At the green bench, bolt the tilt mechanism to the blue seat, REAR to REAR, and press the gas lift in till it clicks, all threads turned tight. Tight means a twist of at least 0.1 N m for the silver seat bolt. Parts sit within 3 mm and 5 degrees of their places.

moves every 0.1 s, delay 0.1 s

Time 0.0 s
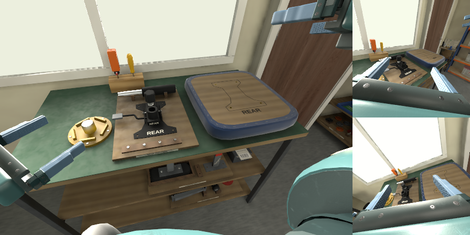C542 R561519341461530587591523533110e614570290 L443560308550507586585512449110e425613211 E477542

hold
R500497500 L500497500
R500491500e500490500 L500490500e500491500
R500484500e499484500 L500484500e501482499
R500481500e499482499 L500482500e502479497
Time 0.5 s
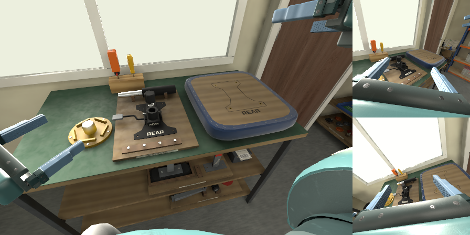C542 R561518341461530587591523533110e614570290 L443559308550507586585512449110e424612212 E477542

R500486500e499486500 L500487500e501485498
L500493500
hold
R500500500
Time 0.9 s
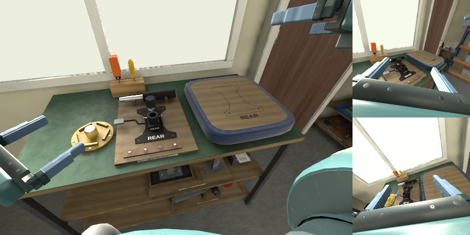C542 R561519341461530587591523533110e614570290 L443560308550507586585512449110e425612211 E477542

hold
hold
R500503503500499499460
R499508507500497497500
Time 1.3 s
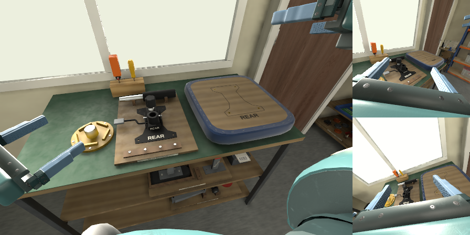C542 R561519341461530587591522534108e614571290 L443560308550507586585512449110e425613212 E477542

R498515513499493493500
R498520517498491490500
R498527522498489488500
R497533524498487488500
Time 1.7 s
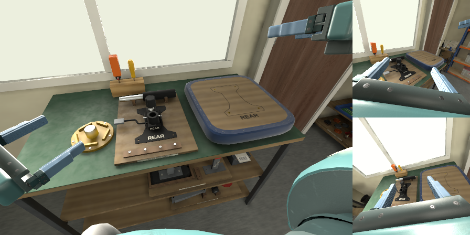C542 R560527348454537581589511545072e612575288 L443560308550507586585512449110e425613212 E477542

R496537525498486487500
R495540524498486486500
R494543523499487486500
R494547522498487487500
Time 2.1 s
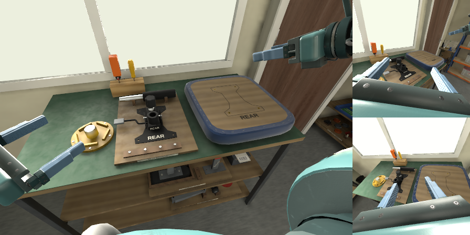C542 R558544358447549570579497562070e611579285 L443560308550507586585512449110e425613212 E477542

R494549521498487487500
R493551520498487486500
R492552517499487487500
R491551514499488487500
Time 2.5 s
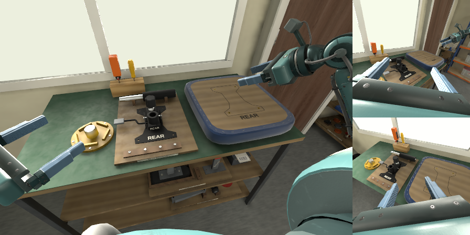C542 R555565366445561558564485576070e611580283 L443560308550507586585512449110e425613212 E477542

R487548512498488488500
R481538509498488488500
R471525504498488488500e496487522
R462510500499488488500e491486530
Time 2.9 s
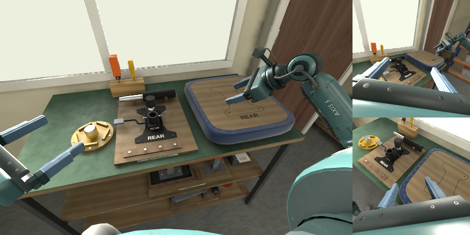C542 R549581370447570548548478585070e611578286 L443560308550507586585512449110e425613212 E477542

R455498494499488487500e484486536
R451492489498488487500e474491540
R449488484498488488500
R450488481498488488500
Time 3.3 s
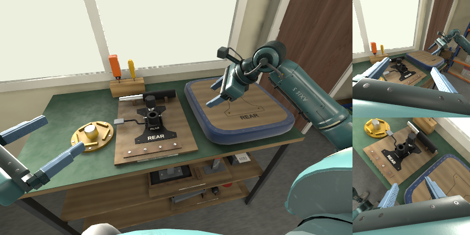C542 R527580366455582536525473593070e601573304 L443560308550507586585512449110e425613211 E477542

R452487476498487488500
R454487472498487488500
R458486468498487488500e464484529
R461486465498488488500e470473527
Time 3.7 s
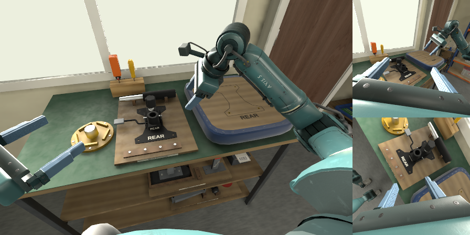C542 R507574355465590526502473596070e584568319 L443560308550507586585512449110e425613211 E477542

R467487466498489489500e474468523
R472489468498490491500e476468519
R480492476499493494500e483474513
R488495485499495496500e492482507
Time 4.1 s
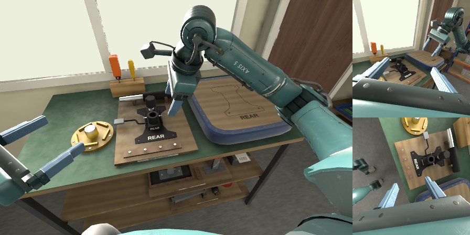C542 R496569342474595520485476596070e574556327 L443560308550507586585512449110e425612212 E477542

R495497493e496490503
Re500495501
R500501500
hold
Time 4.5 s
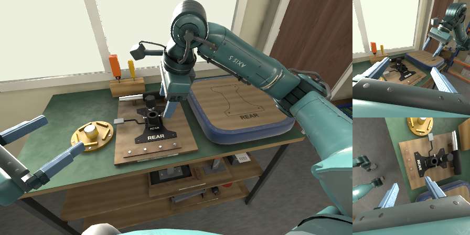C542 R494569340476595519482477596070e573553328 L443559308550507586585512449110e424612212 E477542

hold
L502500500
L504500501499502500500
L508499503498504501500e492496506
L512498504497506501500e486494511
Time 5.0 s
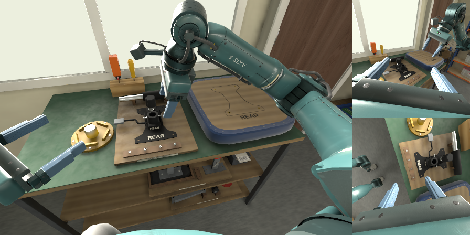C542 R494569340475595519483477596070e574553328 L444559308551507586585512448110e424612212 E477542

L516498505496507502500e483492514
L519499505495508503500e479490518
L520500505493509504500e476487521
L521503504491510505500e472483523
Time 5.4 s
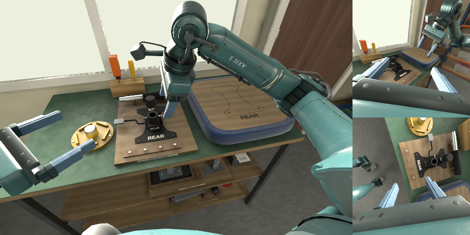C542 R494569340475595519483477596070e574553328 L452559311560515579578511438110e415608220 E477542

L519506504489510507500e470479525
L516509504487508509500e468475525
L511512504485506510500e467470524
L506516503484504512500e466466522
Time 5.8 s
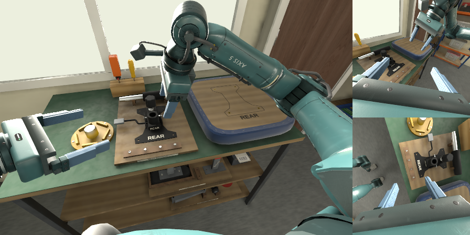C542 R494569340475595519483477596070e574553328 L459562313567534566569507428110e402598231 E477542

R500500500 L497518502483501513500e467462519
L488519503482497515500e468459517
L479519503482494515500e470456513
L470518502482490515500e471454508
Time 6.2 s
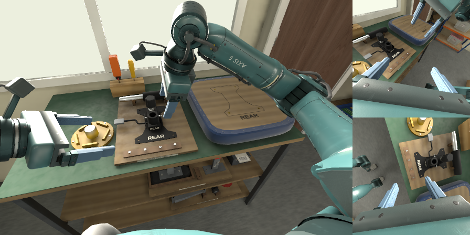C542 R494569340475595519483477596070e574553328 L458569314559558556568502426110e392586237 E477542

L460515502483486516500e473453504
L453511500484483515500e477453500
L447507499485481514500e479454495
L445503496487479513500e483457492
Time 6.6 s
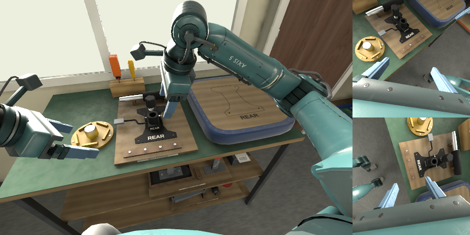C542 R494569340475595519483477596070e574553328 L440575314530584546582502443110e378561238 E477542

L444499494488478511500e486459490
L445496492490477510500e489465488
L446493489492477509500e490469484
L450491487494478507500e492472483
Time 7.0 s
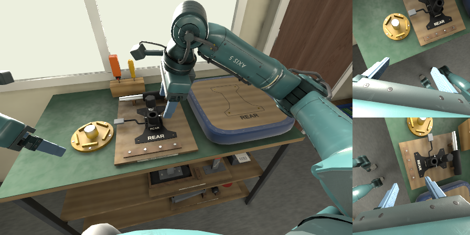C542 R494569340475595519483477596070e574553328 L416575312503593537596508472110e373546233 E477542

L455490487495480506500e494476484
Re501498500 L462491487495482505500e496481487
L469492488496485503500e497486489
Re498503500 L475494489498488502500e498489489
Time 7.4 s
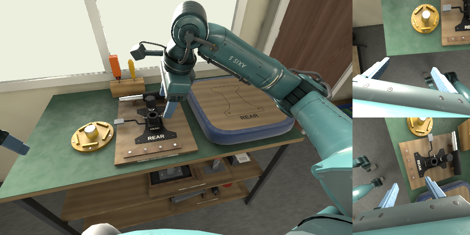C542 R494569340475595519483477596070e574552328 L398571306486595528599514499110e371538227 E477542

L481494492499491502500e498491490
L488497494499494502500e499494494
L494498497499497501500e500498499
hold
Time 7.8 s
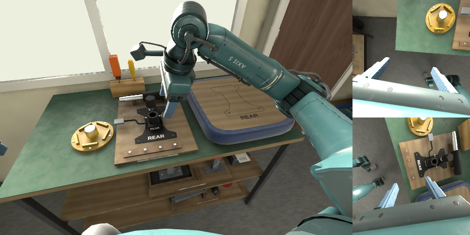C542 R494569340475595519483477596070e573553328 L391569303481595525598517511110e371535224 E477542

hold
hold
B503499500
B512494500
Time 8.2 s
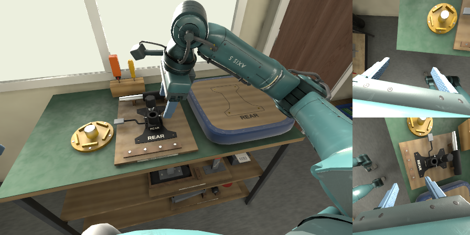C542 R494569340475595519483477596070e573553328 L391569303481595524598517511110e371535224 E477542

B525488500
B537481500
B546477500
B553473500
